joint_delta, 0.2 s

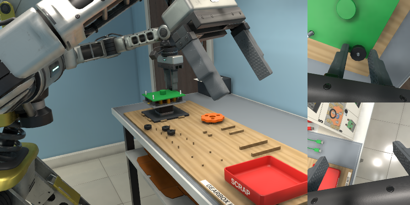R joints 126 70 -96 88 -110 102 -123, 470 -514 289, 37 -41 -83, -74 -67 0, 110. L joints 91 53 -80 92 91 -101 -114, 476 281 104, -1 0 -100, -45 89 0, 34. Torso joints 301. Base. Camera 328 -906 378, 6 96 -27, 99 -9 -8

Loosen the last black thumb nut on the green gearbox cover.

L501500501500501499500484
